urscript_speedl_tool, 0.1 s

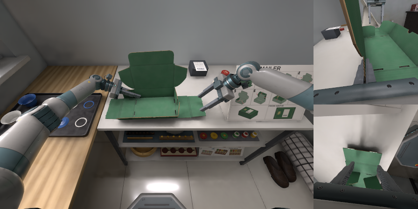R 245 535 480, -47 87 13, -6 11 -99, 80. L -115 592 589, 91 41 0, 0 0 -100, 2. Base. Head 0 49. Camera 623, 0 75 66, 100 0 0

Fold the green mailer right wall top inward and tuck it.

speedl(in_tool([0.145, 0.101, 0.023, -0.27, 0.18, 0.01]), a=5) # right
rq_move(70) # right
speedl(in_tool([0.008, 0.001, -0.009, 0.04, 0.11, 0.00]), a=5) # left
rq_move(255) # left
set_base([0.000, 0.000, 0.00])
set_head([0.00, 0.00])
